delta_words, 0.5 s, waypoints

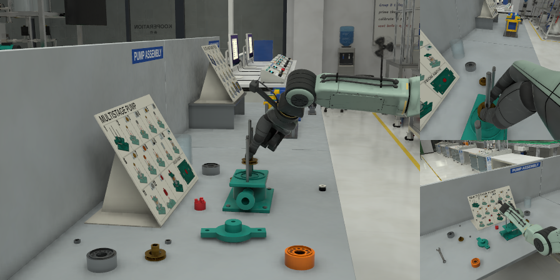R 106 314 1377, -51 85 13, 26 0 97, 2, tips 20 41 149, 21 71 150, 8 54 75, -13 51 67. Base. Camera 448, 0 20 98, 100 1 0

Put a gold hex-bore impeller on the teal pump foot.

R right 1 down 36 away 1 tipaway 0 close 2t501508498i501493498m500500500r500500500 B500500500
